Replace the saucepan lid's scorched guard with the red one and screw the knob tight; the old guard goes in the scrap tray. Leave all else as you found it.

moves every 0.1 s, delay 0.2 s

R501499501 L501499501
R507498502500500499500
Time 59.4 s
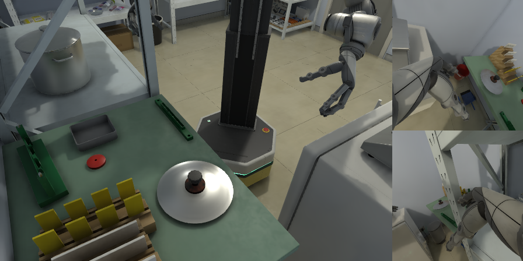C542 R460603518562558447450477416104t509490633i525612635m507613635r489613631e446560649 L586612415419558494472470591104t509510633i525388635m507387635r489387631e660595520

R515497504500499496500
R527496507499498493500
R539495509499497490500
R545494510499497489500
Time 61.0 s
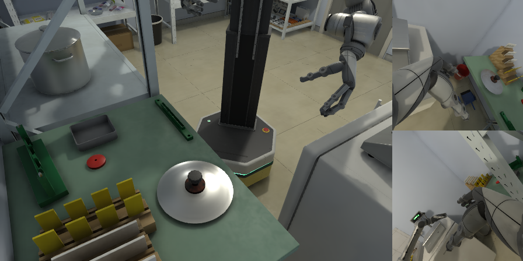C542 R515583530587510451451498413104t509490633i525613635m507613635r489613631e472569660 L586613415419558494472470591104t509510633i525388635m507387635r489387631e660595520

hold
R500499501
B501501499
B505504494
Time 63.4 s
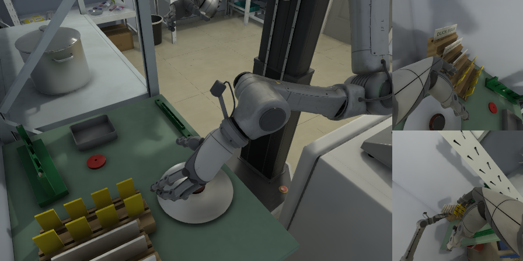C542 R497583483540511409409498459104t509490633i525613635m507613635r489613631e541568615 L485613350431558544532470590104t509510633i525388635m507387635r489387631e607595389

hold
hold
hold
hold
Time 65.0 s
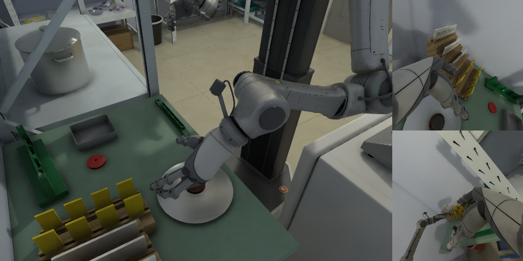C542 R497583484540510409409498459104t509490633i525613635m507613635r489613631e540569615 L486613350431558544532470590104t509510633i526388635m507387635r489457579e607595389

Lt500498501i500501500
R501501498t501503501i500496501m500496500r500496500 L501499502498504499500t501494501i500504501m500504500r500500499
R500503494501500501500t501507501i500493501m500493500r500493500 L501501503495509498500t501491501i500507501m500507500
R500506488502500503500t502510500i500491500m500490500r500490500 L500502505492516497500t502490500i500510500m500510500
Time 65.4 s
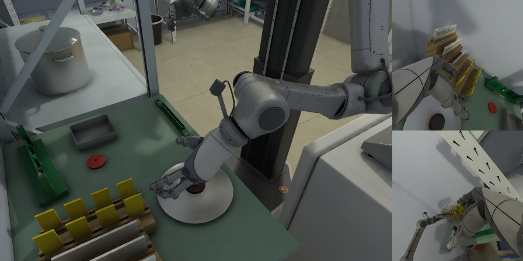C542 R497583484540510409409498459104t509491633i525611635m507612635r489612631e540569615 L486613351432559545533471590103t509508634i526390635m507388635r489456571e608595389

R499509482502501504500t502510500i500490500m500490500r500490500 L500502507488522496500i500510500m500510500
R498511477502501504500t501509500i500490500m500490500r500490500 L500503509485528494500i500509499m500510500
R498513473503501504500t501509500i500490500m500490500r500490500 L501503511482533494500t500498499i500509500m500510500
R498515471504501505500t500501500i500501500m500499500r500495500 L501503511481536494500t501494500i500510500m500511500
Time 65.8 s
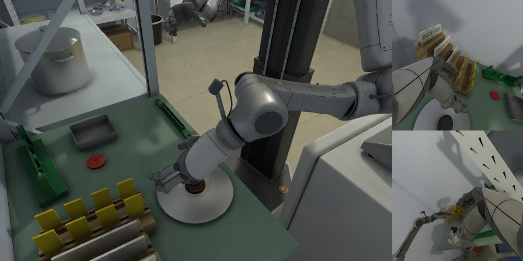C542 R496588475539515409409494460075t511505634i525596636m506597635r489597631e537577609 L486615354455573552563484576078t511498634i526404635m506403635r489457571e609586378

R498516471505500505500t500511500i500496500m500497500r500496500 L501503512480537494500t501491500i500505500m500505500
R497516471505500505500t500501500i500499500r500499500 L502503512480537495500t502490500i500504500m500505500
R496516470505501505500t500503500m500495500r500497500 L502504513481538495500t500495500i500503500m500504500r500500499
R497516469505501505500m500499500 L502503513481538496500t501483499i499511499m500511498r500500497
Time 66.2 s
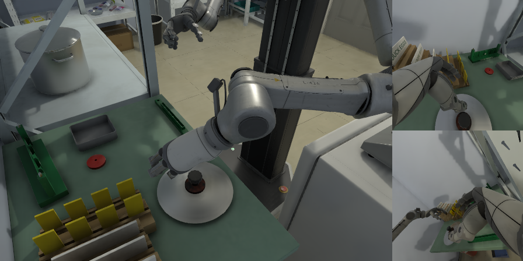C542 R494595461537524410409490460065t512511634i525593636m506593635r489592631e529588599 L488618358488589543593495536059t512488634i526412636m506412635r489457571e606572364

R498516469506501505500t501515498i500493499m500497499 L503503512482538497500t500499500i500501500m501500500r501500500
R497516468506501505500t500500499i500500499m500498500e476519470 L504503512482539496500t500502500r500500501
R497516467506501506500t500497500i500499500 L504503512483539496500m500495501
R497517467507500506500 L504504511485540497500
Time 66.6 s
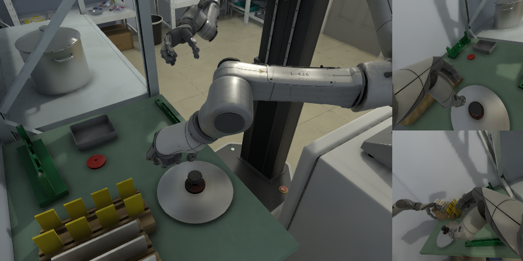C542 R493602449534533412409487461055t513519633i525589635m506590635r489590631e522597587 L490620362508597521599494489052t513483634i525415635m507414635r490457571e597562357

R497517467507500506500 L505505511486540497500
R497517466507501506500 L505504510487540497500
R498517465508501507500 L506504510488541496500
R498517465508500507500 L507504508490541496500
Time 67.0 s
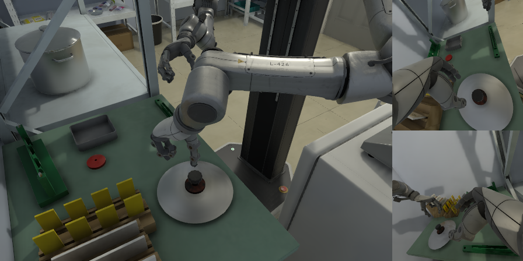C542 R491610434530544415410483460062t512512634i525590636m506589635r489590631e514604572 L492623364516598491577482438056t513485634i526414636m507413635r489457571e588557354

R498517464508500508500e479509459 L507505507492541496500
R498516464509500508500 L506506506494541496500
R498516464509501509500 L506506506496541495500
R499516464509501510500 L507505504498542494500
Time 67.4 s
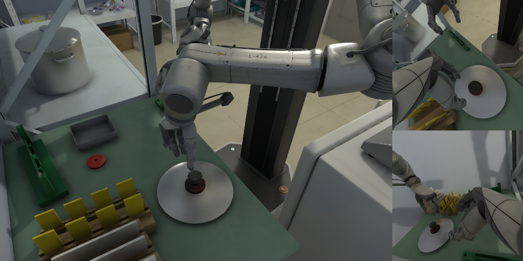C542 R490618418524557421412478458062t512512634i525590636m506589635r489590631e506608555 L495625366509595471527469409056t513485634i526414636m507413635r489457571e579553353

R499516463509501511500 L508505503500542494500
R499516463509501513500e492501454 L507505503503541494500
R498516464509501514500 L507505501506541493500
R498516465509501514500 L506505500509540492500
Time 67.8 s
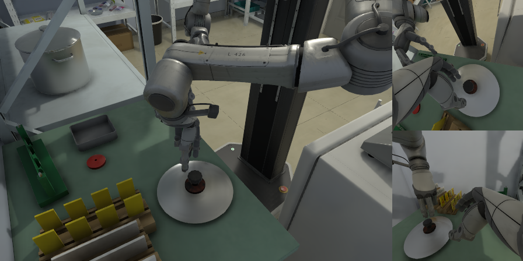C542 R488627402512570429415470456062t512512634i525590636m506589635r489590631e504609536 L497628366497595469467469411056t513485634i526414636m507413635r489457571e570551353

R499516467509502515500 L505506500511539491500
R499514471508502515500 L505505500512534492500
R499512475506502514500 L504504499512529493500
R499509482504502511500 L503503500510522494500e479497507
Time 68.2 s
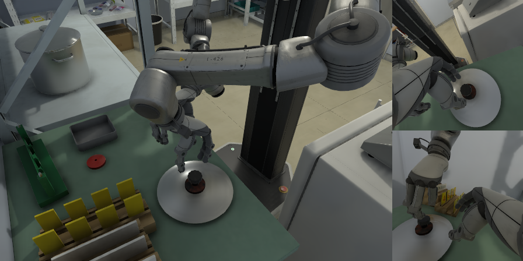C542 R486635386492580440423457453061t512512634i525590636m506589635r489590631e505608518 L500631366495599490418490443056t513485634i526414636m507413635r489457571e561550356

R500506489503502508500 L501502501507515495500e480492505
R500502494502501505500 L501500501504508497500
hold
hold
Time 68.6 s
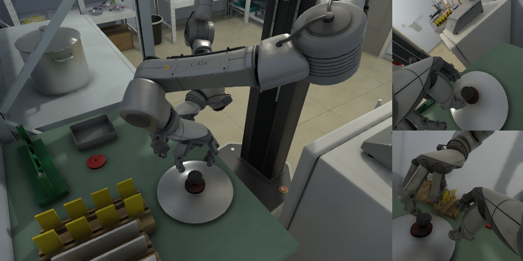C542 R486638381483581444427451452061t512512634i525590636m506589635r489590631e506606509 L500632366500600500408500460056t513485634i526414636m507413635r489457571e554548357

L500499501500500500500
L500499501
hold
R500499503
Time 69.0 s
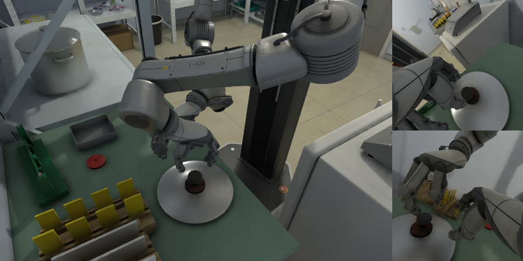C542 R486637381482581444427451452061t512512634i525590636m506589635r489590631e506606509 L500632366500600500408500460056t513485634i526414636m507413635r489457571e554548358

R500499503
hold
hold
R500507501 L501507501t501497500i500502500m500502500
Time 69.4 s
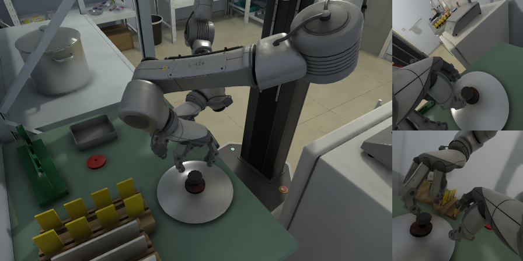C542 R486637382482581444427451452061t512512634i525590636m506589635r489590631e506606510 L500632366500600500408500460056t513485634i526414636m507413635r489457571e554548358

R501514501 L502514501i500501500m500501500e495506505
R501516500e495498495 L502518501t501489499i500505499m500505499r500500499e494507506
R501514500e489496494 L501517501t500499500i500501500m500501500r500500501
R500513501e487496495 L501515501t500497500i500502500m500502500r500500501
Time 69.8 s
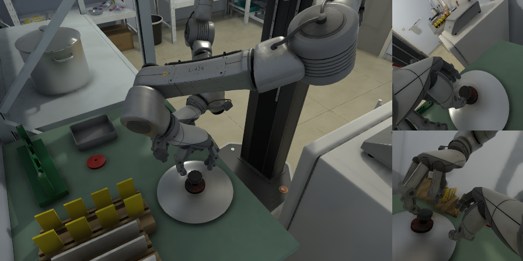C542 R486642381482581444427451452061t512512634i525590636m506589635r489590631e505606509 L501637366500600500408500460049t513481634i526416635m507415635r489457571e553550359

R500510502e490497496 L500511501t499503500
R500507503e494498497 L500506501i500501500
R501506504
R501504504 L501499502
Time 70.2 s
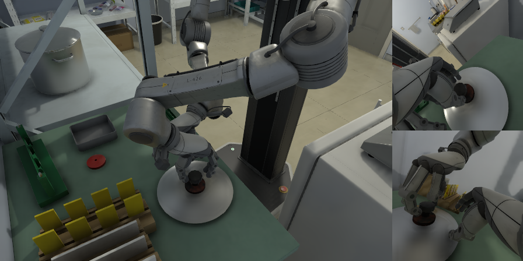C542 R486647381482581444427451452061t512512634i525590636m506589635r489590631e502605508 L501643366500600500408500460047t514480634i526418635m507417635r489457572e552553361

R501504503
R500504502
Rt499495500
hold
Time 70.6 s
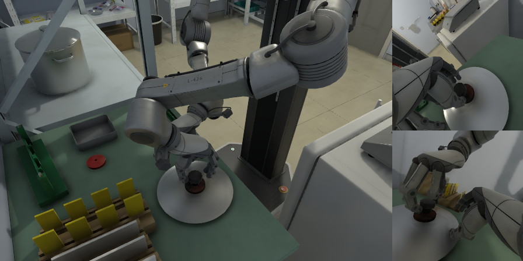C542 R487648382483581444427452452057t513516634i525590636m506589635r489590631e502605508 L501643366500600500408500460047t513481634i526418635m507417635r489457572e552553361

Rt499493501
Rt499492501
Rt499491501
Rt498490500 L500498502
hold
Rt498489500
Rt498488500
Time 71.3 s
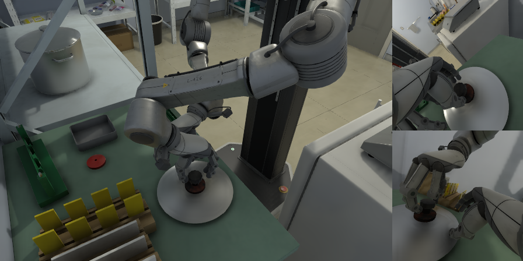C542 R487648382483581444427452452057t513516634i525590636m506589635r489590631e502605508 L501643366500600500408500460047t513481634i526418635m507417635r489457572e552553361

hold
Rt498487500
Rt498486500 Lt500497500i500503500m500503500
Rt498486499 L500498500t501496500i500505500m500505500
Rt498485499 Lt501496500i500505500
Lt501496500i500505500m500505500
R500503502t498485500 Lt500501500i500505500m500505500
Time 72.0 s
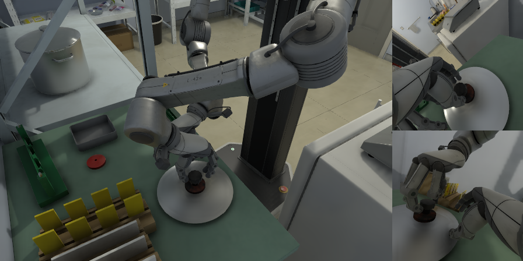C542 R486648382483581444427452452058t513515634i525590636m506589635r489590631e502605508 L501642366500600500408500460041t514479634i526422635m507421635r489457572e552553361

Rt497484500 L501500501i500505500m500505500
Li500505500m500505500
Li500505500m500505500
Rt498484499 Li500505500m500505500
